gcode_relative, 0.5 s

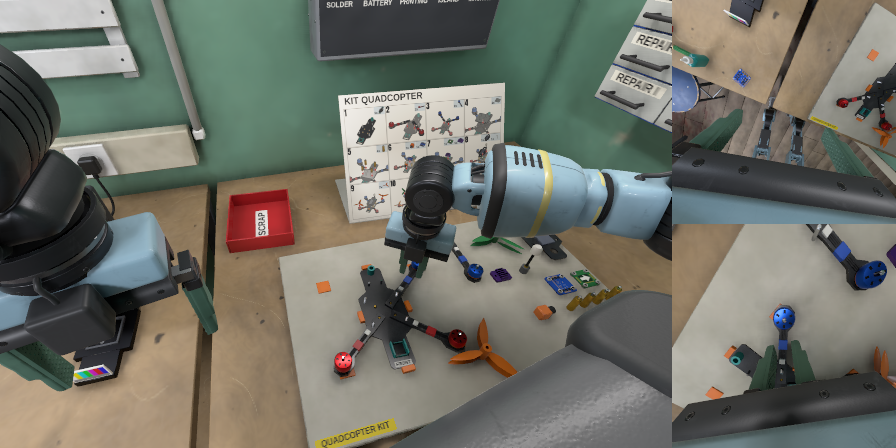R 462 -338 876, 3 -5 -100, -73 -68 1, 22. L 359 68 1097, 0 0 -100, 0 -100 0, 110. Base. Head -25 43. Camera 162 -35 1371, 66 -31 -68, -42 -91 0

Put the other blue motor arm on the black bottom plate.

T1 G91 G1 X-0.4 Y-24.0 Z21.4 A0.3 B2.3 C46.5 S25.5
